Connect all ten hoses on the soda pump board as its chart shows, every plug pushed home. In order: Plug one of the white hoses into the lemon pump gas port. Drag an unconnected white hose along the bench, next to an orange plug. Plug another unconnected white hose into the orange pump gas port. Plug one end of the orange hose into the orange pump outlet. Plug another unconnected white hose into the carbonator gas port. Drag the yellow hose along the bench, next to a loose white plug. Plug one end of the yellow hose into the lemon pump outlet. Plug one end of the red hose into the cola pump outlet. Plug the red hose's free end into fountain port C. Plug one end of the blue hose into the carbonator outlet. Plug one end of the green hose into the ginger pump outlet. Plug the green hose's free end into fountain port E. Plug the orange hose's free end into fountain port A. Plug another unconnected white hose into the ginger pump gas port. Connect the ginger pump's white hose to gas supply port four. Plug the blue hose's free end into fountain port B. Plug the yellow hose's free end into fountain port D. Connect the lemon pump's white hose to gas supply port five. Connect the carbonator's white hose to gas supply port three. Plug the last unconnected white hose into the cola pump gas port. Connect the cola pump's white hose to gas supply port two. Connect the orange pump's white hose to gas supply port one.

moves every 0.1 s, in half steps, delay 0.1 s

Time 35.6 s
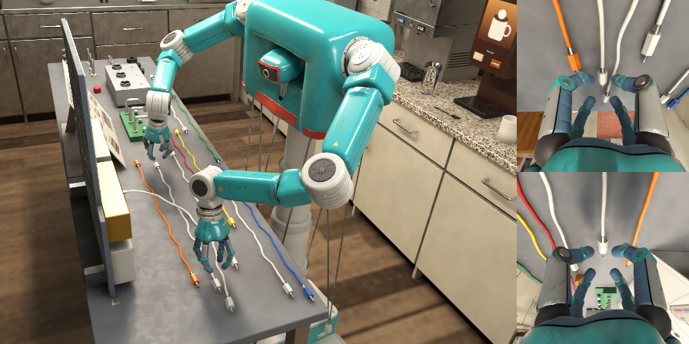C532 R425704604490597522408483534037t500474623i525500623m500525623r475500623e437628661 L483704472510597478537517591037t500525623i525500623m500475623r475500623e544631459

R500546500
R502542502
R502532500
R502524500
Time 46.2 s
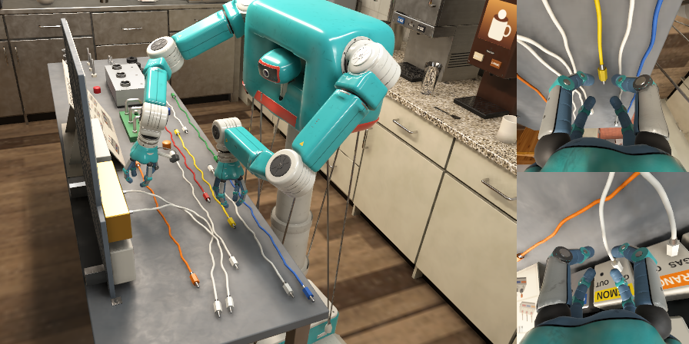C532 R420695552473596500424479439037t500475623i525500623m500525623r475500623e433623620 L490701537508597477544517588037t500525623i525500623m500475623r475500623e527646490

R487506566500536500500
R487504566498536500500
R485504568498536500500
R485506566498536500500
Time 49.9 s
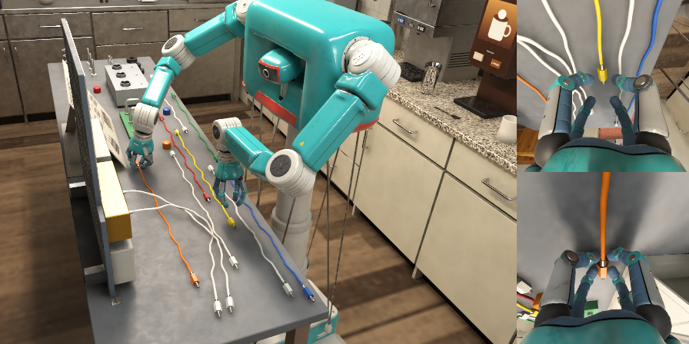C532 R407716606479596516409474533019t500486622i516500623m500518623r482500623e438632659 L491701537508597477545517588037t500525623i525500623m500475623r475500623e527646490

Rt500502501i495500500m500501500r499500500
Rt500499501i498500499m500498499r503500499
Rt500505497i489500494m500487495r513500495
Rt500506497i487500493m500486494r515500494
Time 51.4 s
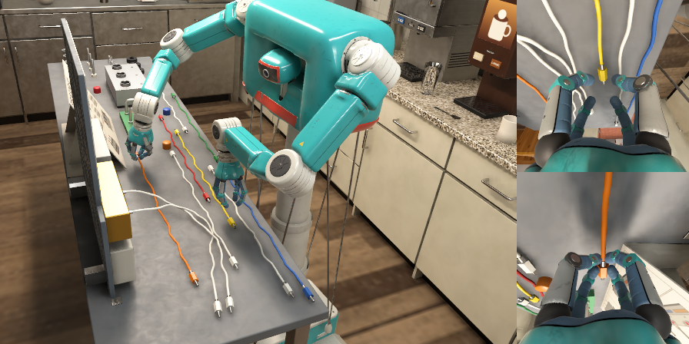C532 R407705606478596515407475526014t500489622i512500623m500516623r484500623e436627662 L490701537508597477545517588037t500525623i525500623m500475623r475500623e527646490

R508446480502466498500t500515491i475500483m500473483r527500483
R512462466502466498500t500515490i474500482m500472482r528500482
R517474456502464498500t500516490m500472481
R519482448504464498500
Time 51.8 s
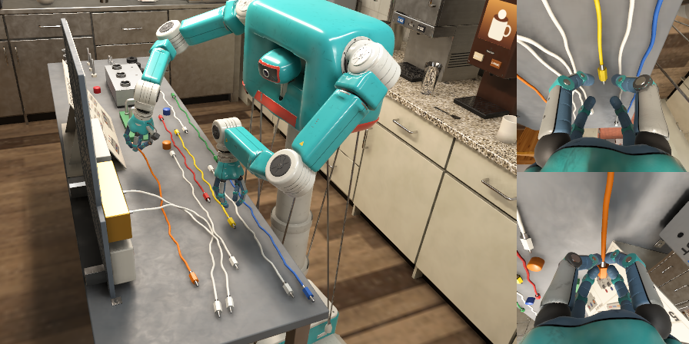C532 R409695600476596511403476502013t500490621i512500622m500516623r484500623e433620663 L490701537508597477545517588037t500525623i525500623m500475623r475500623e527646490

R519488444504464500500
R521492438502464500500
R523492438502466500500
R523492438502466500500
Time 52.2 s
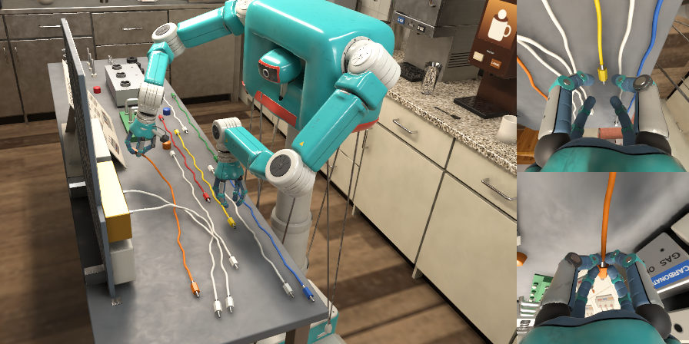C532 R413694587474596506406477475013t500490621i512500623m500516623r484500623e431621654 L490702537508597477545517588037t500525623i525500623m500475623r475500623e527646490

R523494436502464500500e493498448
R523494436502464498500
R523494438502464498500
R523494438502464500500
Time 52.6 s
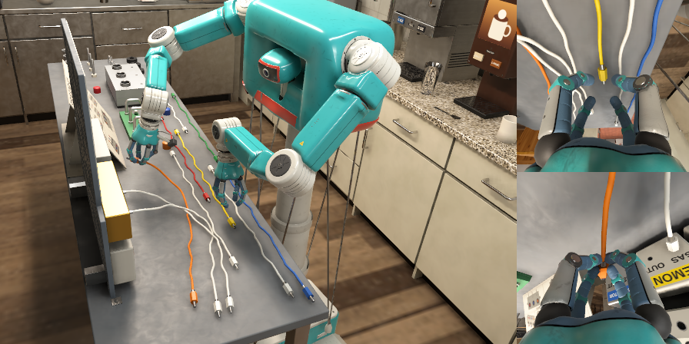C532 R418693573474597501416478450013t500490621i512500622m500516623r484500623e430621643 L490701537508597477544517588037t500525623i525500623m500475623r475500623e527646490

R523494436502466500500
R523494436504466500500
R523492436502464500500
R523492436502464500500
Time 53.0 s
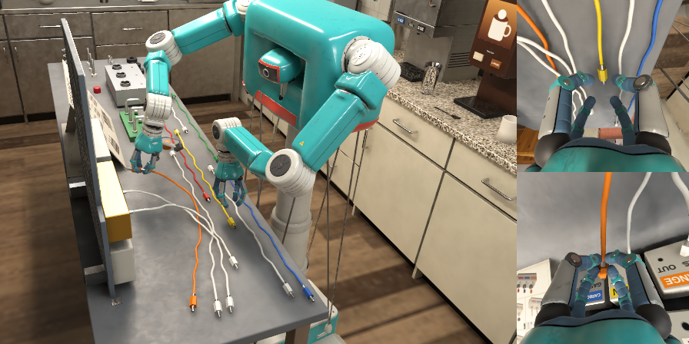C532 R422692559474597497432480429013t500490621i512500622m500516623r484500623e430621632 L490702537508597477545517588037t500525623i525500623m500475623r475500623e527646490

R523496438502464500500
R521496438502464500500
R517504438502466498500
R507516442502472500500e517498444
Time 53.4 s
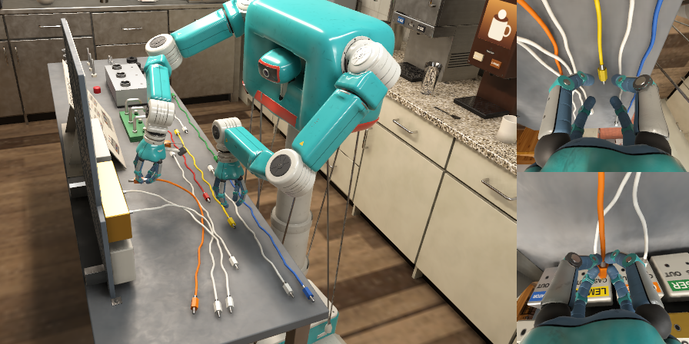C532 R427692545476597492454481413013t500490621i512500622m500516623r484500623e432621620 L490701537508597477545517588037t500525623i525500623m500475623r475500623e527646490

R497530456502480500500
R488540474500490500500
R486542488500496500500
R486532494
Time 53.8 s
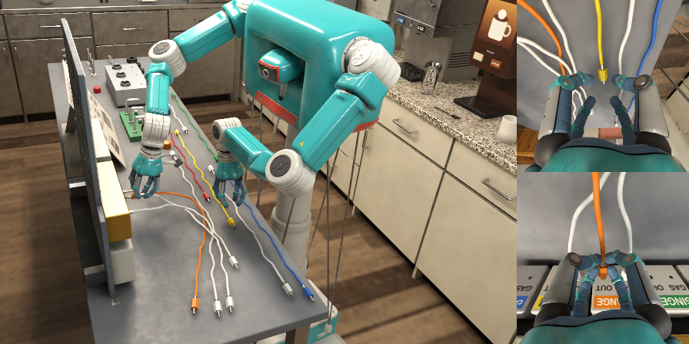C532 R425700536478597490465483408013t500490621i512500622m500516623r484500623e436622610 L490702537508597477545517588037t500525623i525500623m500475623r475500623e527646490

R492518496
R498506498
R500500500
hold
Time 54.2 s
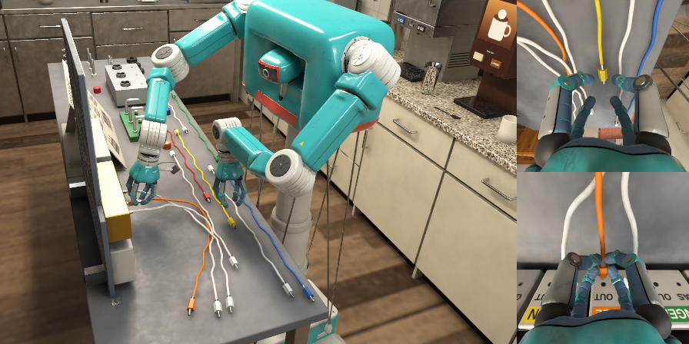C532 R424703535478597490465483408013t500490621i512500622m500516623r484500623e439625608 L490701537508597477545517588037t500525623i525500623m500475623r475500623e527646490

hold
R494494496500500498500
R488490492500498498500
R486492492
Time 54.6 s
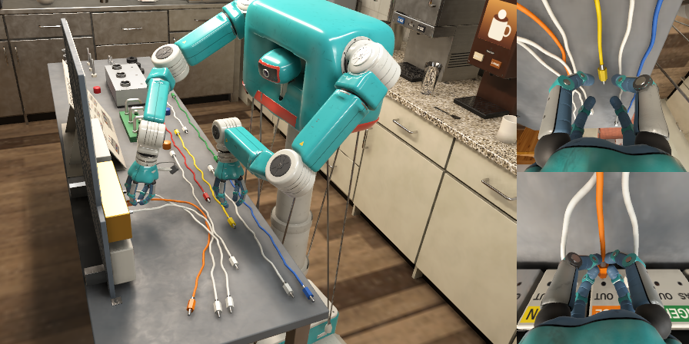C532 R422703535479597490465483408013t500490621i512500622m500516623r484500623e439625607 L490701537508597477545517588037t500525623i525500623m500475623r475500623e527646490

R488496494
R490496496
R492496496
R494496496
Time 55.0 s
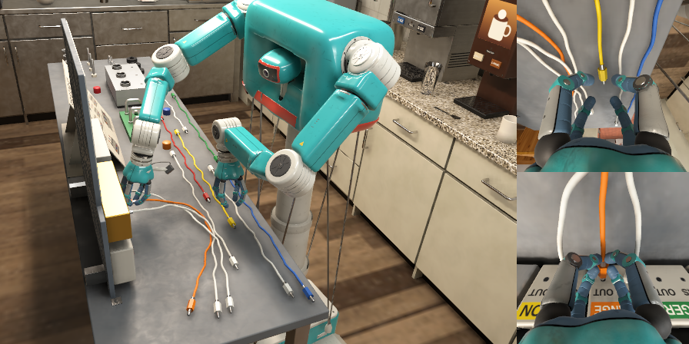C532 R420703534479597490466483407013t500490621i512500622m500516623r484500623e439624606 L490702537508597477545517588037t500525623i525500623m500475623r475500623e527646490

R492496496
R492496498
R492496498t500517489i472500480m500470480r530500480
R492498498t500519487i470500476m500467476r532500476
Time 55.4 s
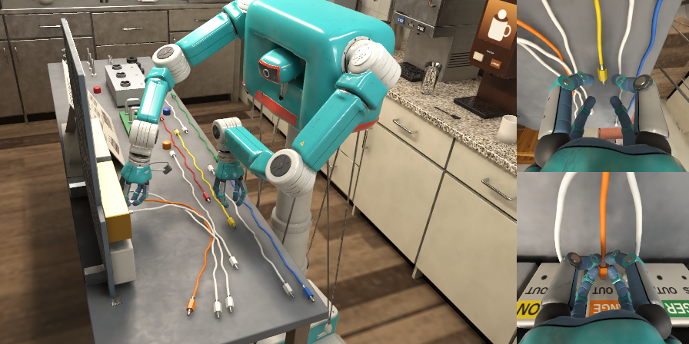C532 R419703533479597490466483407013t500490621i512500623m500516623r484500623e440624605 L491701537508597477545517588037t500525623i525500623m500475623r475500623e527646490

Rt500521485i467500473m500465473r535500473
Rt500522484i466500471m500464471r536500471
hold
R492496498
R488496496
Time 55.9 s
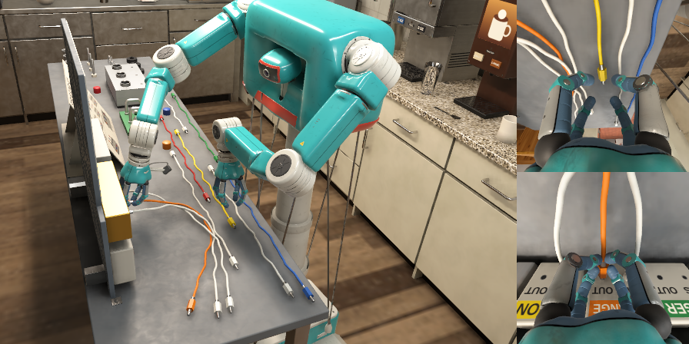C532 R418703533479597490466483407012t500490621i512500622m500516623r485500623e440624604 L491701537508597477545517588037t500525623i525500623m500475623r475500623e527646490

R484498494
R484498492
R482496492
R480496492
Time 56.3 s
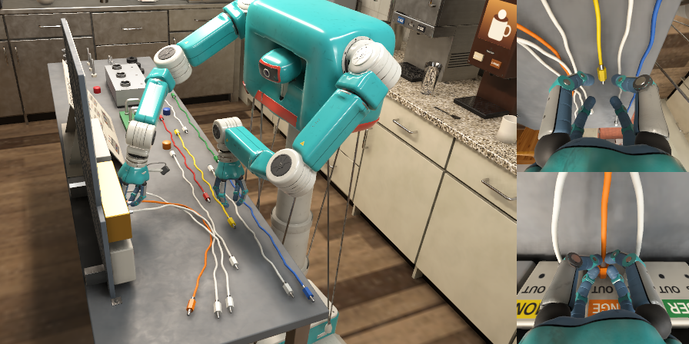C532 R417703532480597491466484407012t500490621i512500622m500516623r485500623e441624603 L491701537508597477544517588037t500525623i525500623m500475623r475500623e527646490

R478496492
hold
hold
hold
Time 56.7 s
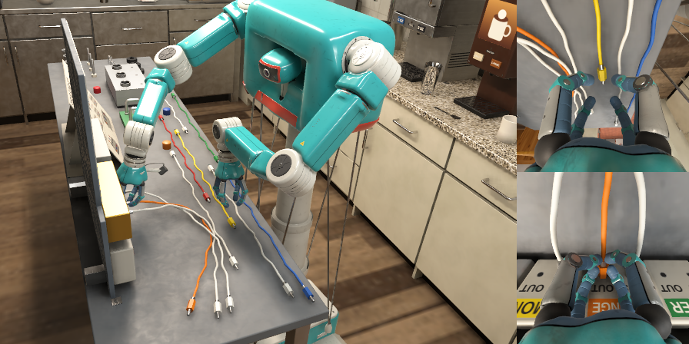C532 R416703532480598491466484407012t500490621i512500622m500516623r485500623e442624602 L491701537508597477544517588037t500525623i525500623m500475623r475500623e527646490

R494496498i466500472
R500496500t500513490i475500481m500473481r527500481
Rt500498498i495500495m500492494r508500494
R500496500t500486502i511500501m500507500r492500500
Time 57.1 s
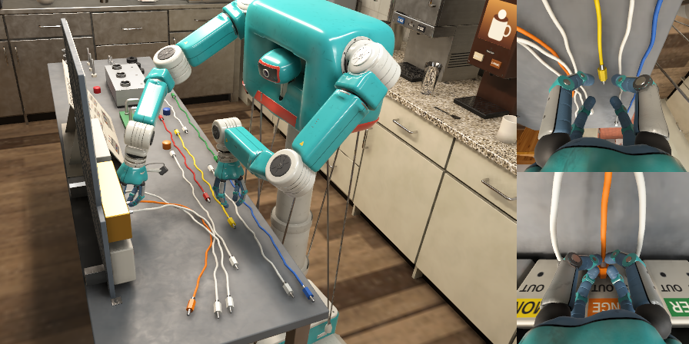C532 R416703532479597490466484407013t500490621i512500622m500516623r485500623e441624603 L490702537508597477545517588037t500525623i525500623m500475623r475500623e527646490

Rt500485502i514500501m500510500r490500500
R502494502t500486503i515500502m500511501r489500501
R508482506t500495501i507500501m500506501r493500501
R516466512m500502500r495500501
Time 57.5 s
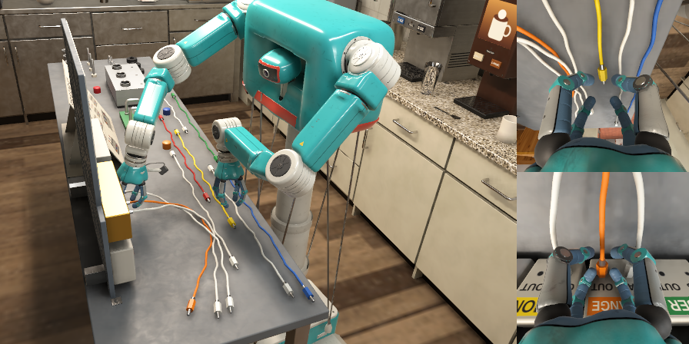C532 R417701532479597490466483408039t500474623i526500623m500526623r475500623e440623604 L490702537508597477545517588037t500525623i525500623m500475623r475500623e527646490

R528450522500506500500t500501500i499500500r499500500
R536446538500512500500m500499500r501500500e465472542
R529464556500522500500e469482550
R519490570502532498500
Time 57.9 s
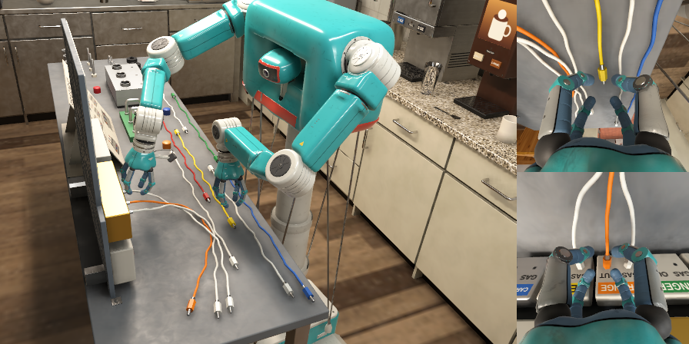C532 R422692538478597491460483410038t500474623i525500623m500526623r474500623e435619610 L490701537508597477545517588037t500525623i525500623m500475623r475500623e527646490

R515504574502536498500r501500500
R511506574500538500500
R511506574500538500500
R511506574500538500500
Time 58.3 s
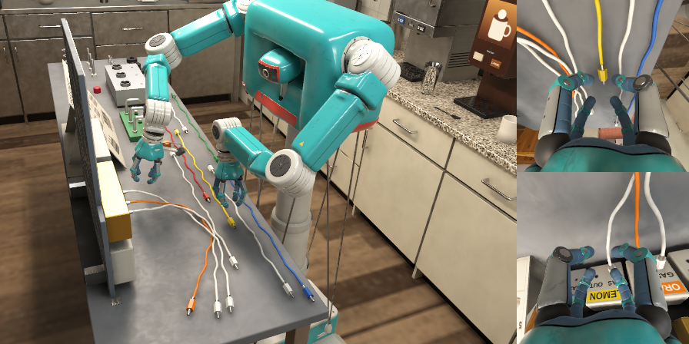C532 R425693554477597498437483424037t500474623i525500623m500525623r475500623e431621623 L490702537508597477545517588037t500525623i525500623m500475623r475500623e527646490

R511506574502538500500
R511506572502536500500
R511506572500536500500
R511506572500536500500
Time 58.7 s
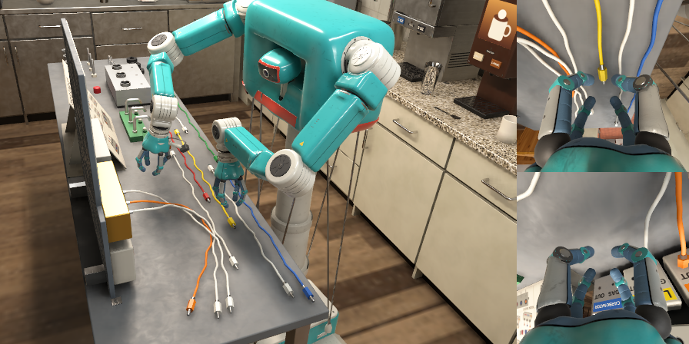C532 R427695570477597504419483444037t500475623i525500623m500525623r475500623e431623635 L490702537508597477545517588037t500525623i525500623m500475623r475500623e527646490

R509506574500538500500e503502554
R511506574502538500500
R511506574502536500500
R509506572500536500500
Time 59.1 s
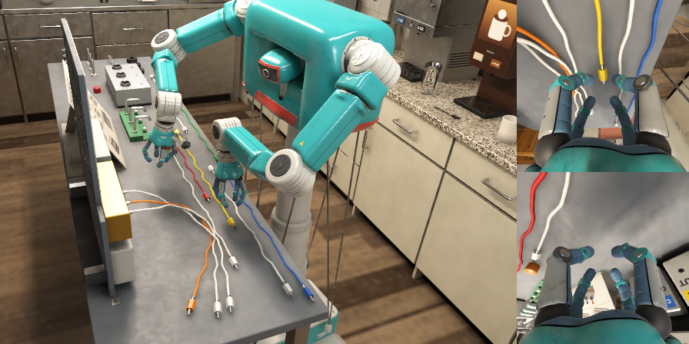C532 R429697586479597511406483469037t500475623i525500623m500525623r475500623e432624647 L490702537508597477545517588037t500525623i525500623m500475623r475500623e527646490

R509506574500538500500
R511506574500538500500
R511506574500536500500
R509506572500536500500
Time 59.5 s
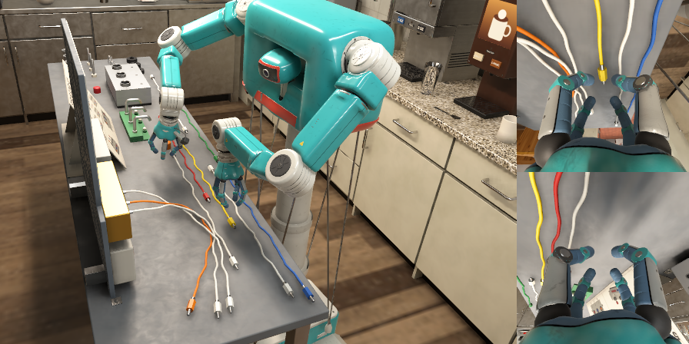C532 R432699602483597516401483497037t500475623i525500623m500525623r475500623e435625660 L490702537508597477545517588037t500525623i525500623m500475623r475500623e527646490

R509506574502538500500
R511506572502536500500
R511504564500532500500e515484546
R507502554500528500500
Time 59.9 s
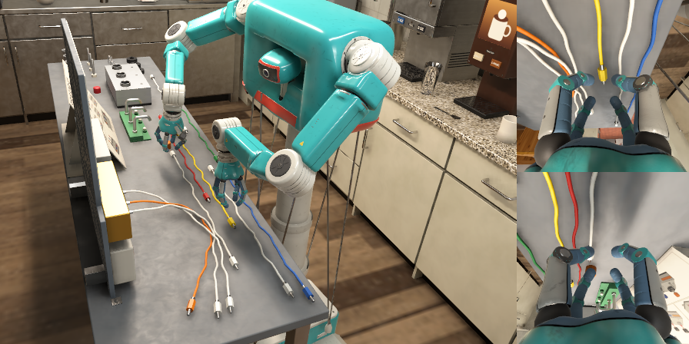C532 R434701618488597521404483523037t500475623i525500623m500525623r475500623e439624673 L490702537508597477545517588037t500525623i525500623m500475623r475500623e527646490

R504502540500520500500
R504502526500512500500
R502500512500506500500
hold
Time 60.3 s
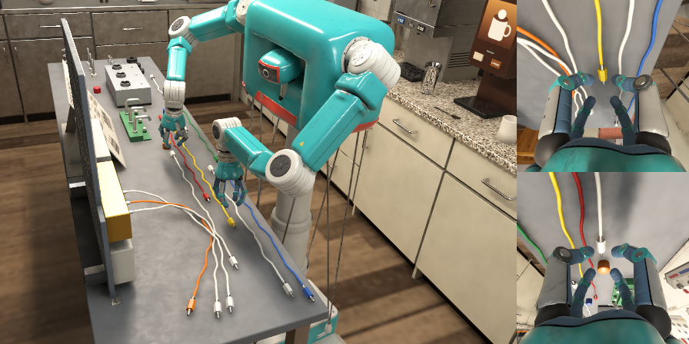C532 R435702625491597522408483536037t500475623i525500623m500525623r475500623e441621680 L490701537508597477545517588037t500525623i525500623m500475623r475500623e527646490

hold
R504512502
R504528502500498500500
R504542504
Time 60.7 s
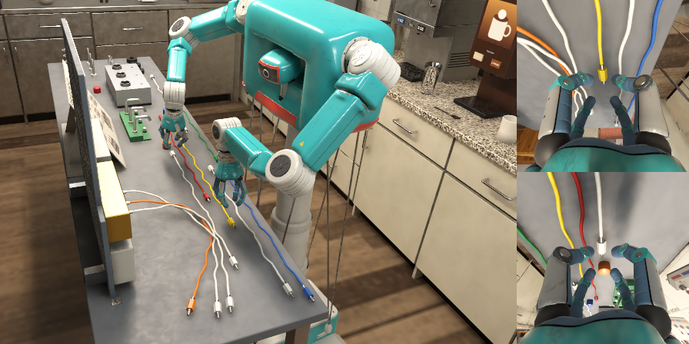C532 R435704625491597522408483536037t500475623i525500623m500525623r475500623e442621680 L490701537508597477545517588037t500525623i525500623m500475623r475500623e527646490

R504546502500498502500
R504542502
R502532502500498500500
R500524500
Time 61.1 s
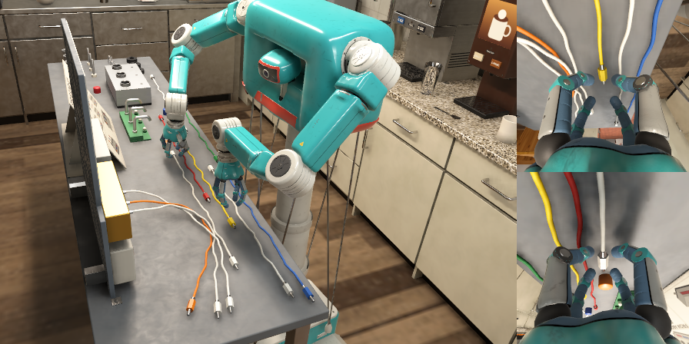C532 R435713626490597522408483535037t500475623i525500623m500525623r475500623e444627678 L490702537508597477545517588037t500525623i525500623m500475623r475500623e527646490

R502520500
R502510500
Rt500503501i497500501m500496500r504500500
Ri497500501m500495500r505500500
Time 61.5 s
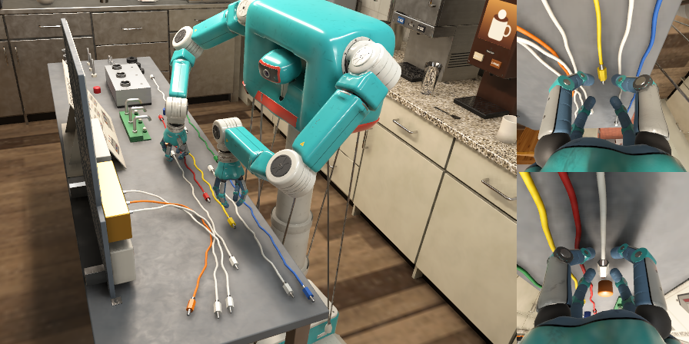C532 R436716625490597522408483534034t500477622i523500622m500524623r475500623e445629677 L491701537508597477544517588037t500525623i525500623m500475623r475500623e527646490

Rt500503501i496500501m500495500
Rt500503501i496500501m500495500r505500500
Rt500504501i496500500m500495500r505500500
Rt500504501i496500500m500495500r505500500
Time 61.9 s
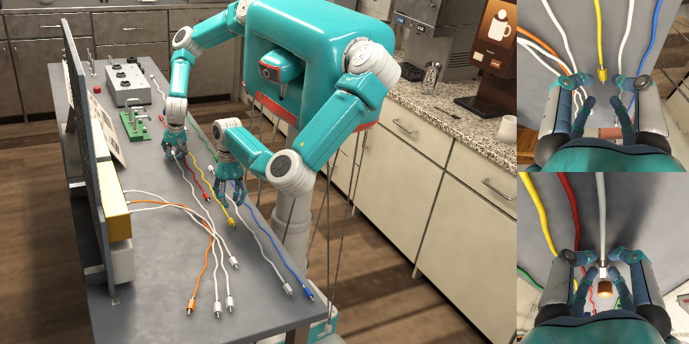C532 R436716625490597521408483534024t500482623i518500623m500519623r480500623e445629677 L491702537508597477544517588037t500525623i525500623m500475623r475500623e527646490

Rt500504500i496500500m500495500r505500500
Rt500504501i496500501m500500499r500500499
Rt500499500i496500500m500500499r500500499
Rt500499500i499500500m500497499r503500499
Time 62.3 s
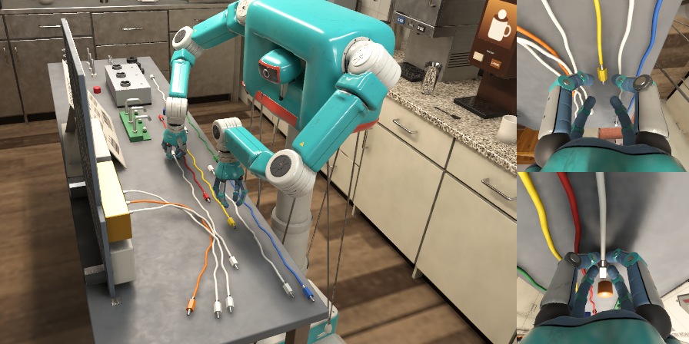C532 R436716625490597522408483534017t500487623i514500623m500518624r482500623e445629677 L491701537508597477545517588037t500525623i525500623m500475623r475500623e527646490

Rt500506497i490500495m500486495r513500495
Rt500508496i490500494m500485494r514500494
Rt500508496i488500494m500485493r514500494
Rt500508496i488500493m500485492r515500493
Rt500509496i486500493m500483492r516500492
Rt500510495i485500492m500482491r518500491
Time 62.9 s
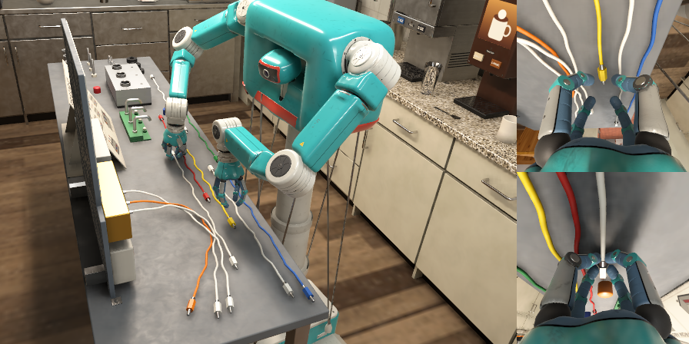C532 R435717625490597522408483534014t500488622i512500622m500516623r484500623e445629677 L491701537508597477545517588037t500525623i525500623m500475623r475500623e527646490

Rt500511494i484500491m500481490r519500490
Ri483500490m500480489r520500489
R500490504t500512493i482500489m500479488r521500488
R500472504t500513493i481500488m500477487r522500488
R500448502500492500500t500514492i480500487m500476486r523500486
R502432500500482500500i479500486m500475485r524500485e484456514
R500430498500474500500t500515491i478500485m500474484r526500484e482452512
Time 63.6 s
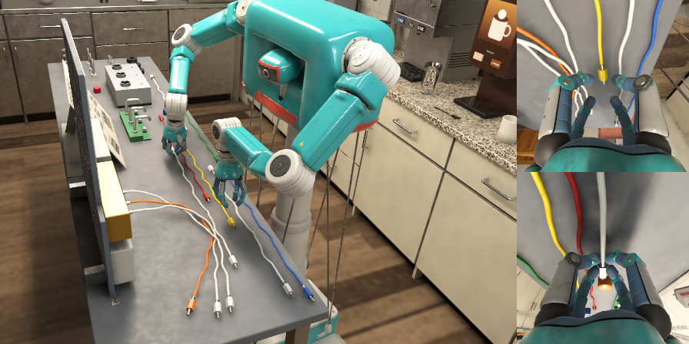C532 R435711626490597522407483532014t500489622i512500622m500516623r484500623e444626679 L490702537508597477545517588037t500525623i525500623m500475623r475500623e527646490

R498440496500468500500t500516490i477500484m500473483r527500483
R496452488500464500500i476500484m500472482
R492464480500464500500t500517489i475500483m500471481r528500482
R488474470500464500500
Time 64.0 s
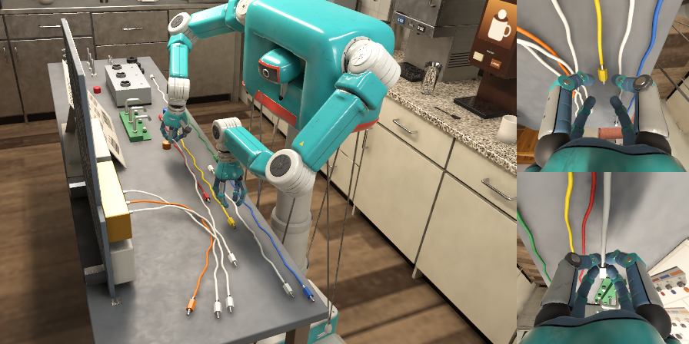C532 R435698624485597519402483510014t500489622i512500622m500516623r484500623e440617681 L490702537508597477545517588037t500525623i525500623m500475623r475500623e527646490

R486480464500464500500
R484486460500464500500
R481490456500466500500
R481490452500464500500
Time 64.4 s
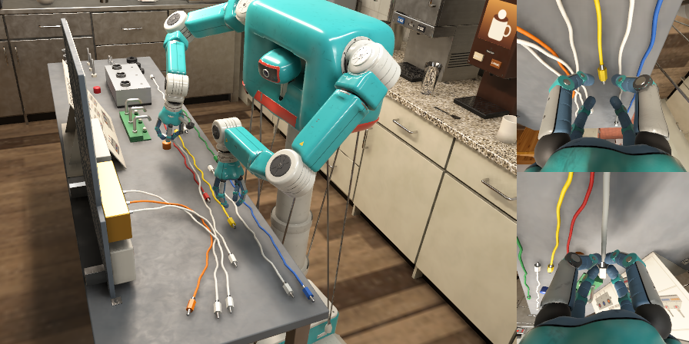C532 R431694617480597514403483483013t500489622i511500622m500516623r484500623e437616677 L490701537508597477545517588037t500525623i525500623m500475623r475500623e527646490

R481492452500464500500
R479494452500464500500
R479494452500464500500
R479494450498464500500e484494464
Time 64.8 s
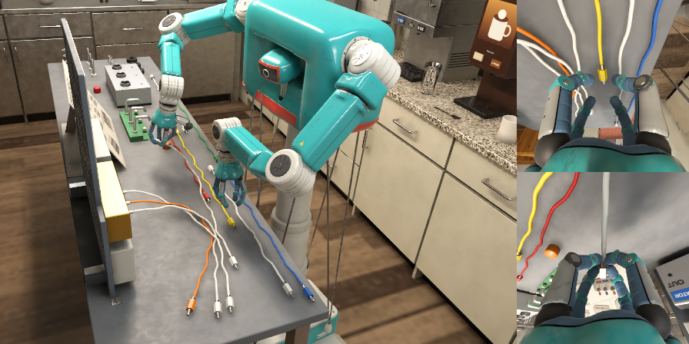C532 R427693606477597509411483458013t500489622i511500622m500516623r484500623e434616669 L490701537508597477545517588037t500525623i525500623m500475623r475500623e527646490

R479494450498466500500
R479494452500464500500
R479494452500464500500
R481494450498464500500
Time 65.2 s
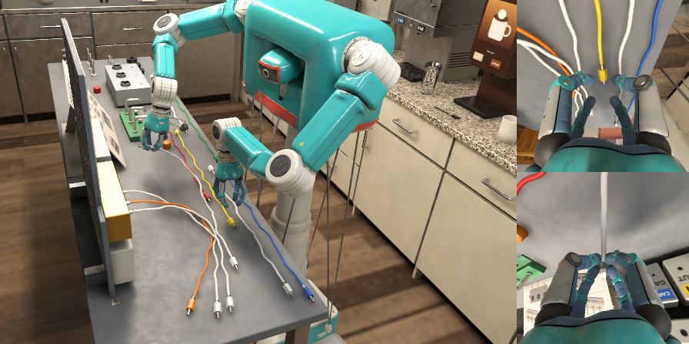C532 R421692594476597501428483433013t500489622i511500622m500516623r484500623e430615660 L490701537508597477545517588037t500525623i525500623m500475623r475500623e527646490

R479494452498464502500
R479496452500464502500
R477496450500464500500
R475506452500468500500
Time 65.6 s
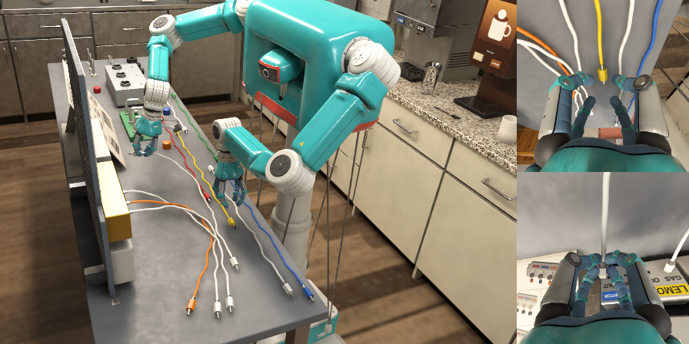C532 R417692584476597495446483418013t500489622i511500622m500516623r484500623e428614655 L490701537508597477545517588037t500525623i525500623m500475623r475500623e527646490

R471520456500472500500
R474532466500480500500
R476540478
R482538490r529500481
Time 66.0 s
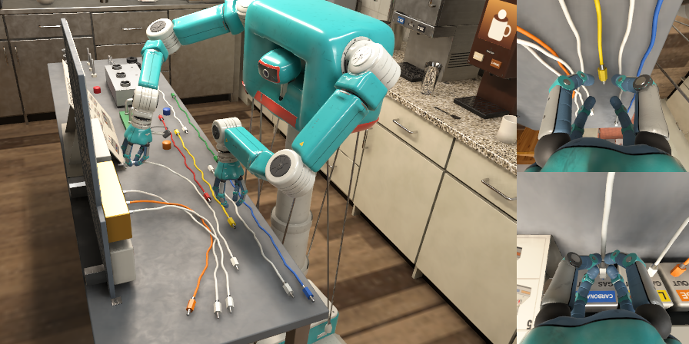C532 R411696575478597491464483408013t500489622i511500622m500516623r484500623e428616646 L490702537508597477545517588037t500525623i525500623m500475623r475500623e527646490

R486530494i476500483r528500481
R492516496
hold
R502498502
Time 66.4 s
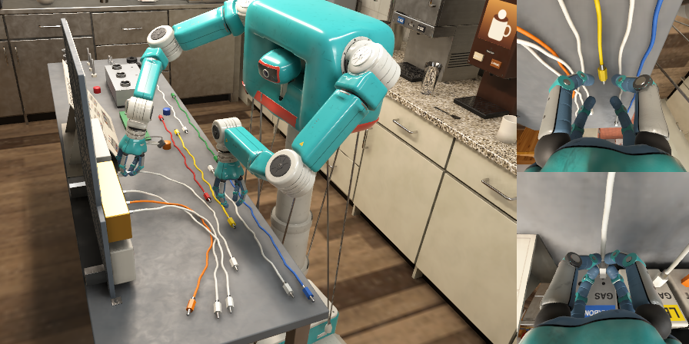C532 R407703573478597490465483408013t500489622i511500622m500516623r484500623e429620642 L490702537508597477545517588037t500525623i525500623m500475623r475500623e527646490

R502498502500498500500
hold
hold
R494494496 L500512500500498500500
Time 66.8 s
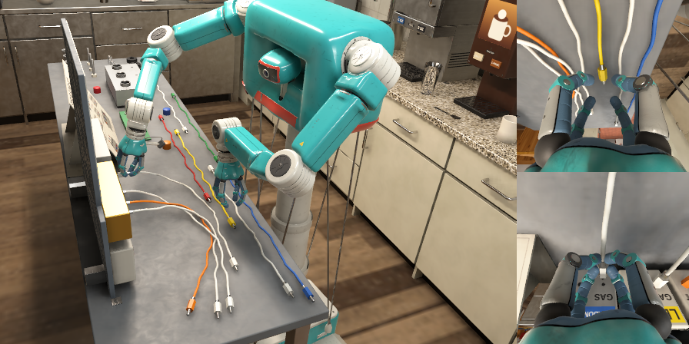C532 R407704573478597490466483408013t500489622i511500622m500516623r484500623e429620643 L490702537508597477545517588037t500525623i525500623m500475623r475500623e527646490

R488492492e496490488 L500528498500494500500
R486492492 L502542498500490500500
R488494494500500498500 L502546498500488500500
R492498496 L502540500
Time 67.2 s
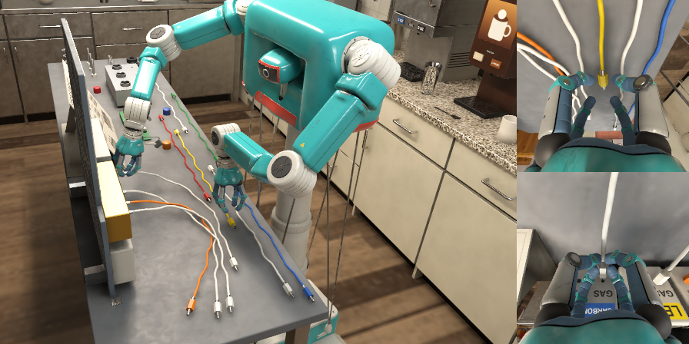C532 R405703572478597490466483408013t500489622i511500622m500516623r484500623e429619641 L490707536509597477541517590037t500525623i525500623m500475623r475500623e529648491

R492498498 L500532500500496502500e502504506
R492498498 L502526500
R492496496 L502520500
R490496496t500518489i474500482m500470480r530500480
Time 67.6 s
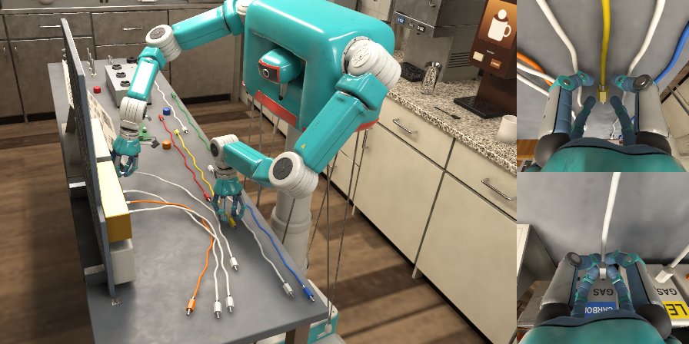C532 R403703571479597490465483408013t500489622i511500622m500516623r484500623e429619639 L490715536510597478537517591037t500525623i525500623m500475623r475500623e530650493

R490498496
Rt500520486i472500478m500467476r532500476 L500506498i502500501
Rt500523484i469500475m500465473r535500473 Lt500503501
Rt500523483i468500473m500463471r536500471 Li503500501
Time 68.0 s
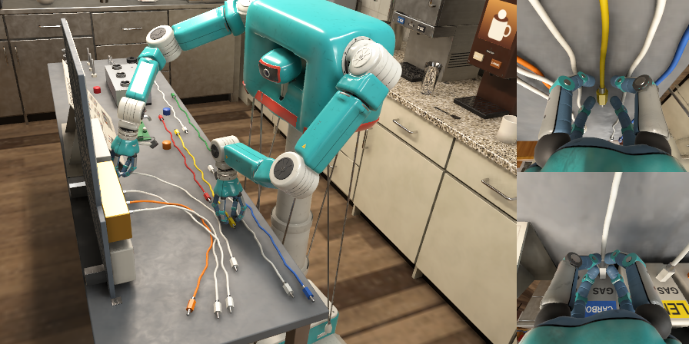C532 R402703570479597490465484408013t500489622i511500622m500516623r484500623e429619639 L490716537509597478537517591035t500523622i523500622m500475623r475500623e530650493

Lt500504502
R492498498t500523483 L502506498t500499502i499500501m500504500r505500500
R488498496500500502500 Lt500498501i497500501m500505500
R484498494 Lt500497501m500505500r506500500
R482498492 Lt500496501i496500501m500505500r506500500
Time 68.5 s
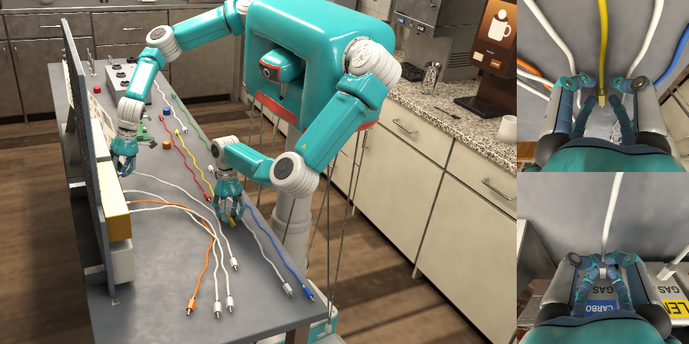C532 R401703570479597490465483408013t500489622i511500622m500515623r484500623e429619638 L490716537509597479537517591029t500521622i521500623m500478623r479500623e530650493

R480496490 Lt500497501i496500501m500505500r506500500
R480494492 Lt500497501i496500501m500505500r506500500
R478494492 Lt500496501i496500501m500501500r506500500
Lt500496500i496500500r501500499
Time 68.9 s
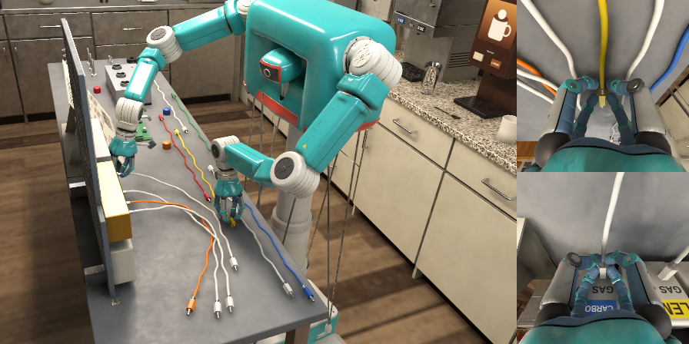C532 R401703570480597491465484408013t500489622i511500622m500515623r485500623e429620637 L491716537509597478537517591020t500515623i516500623m500482624r484500624e530650493

Lt500496500i495500500
R486496494 Lt500495500i495500500
Lt500496497i493500496m500509496r511500495
Lt500493496i490500494m500513494r515500494
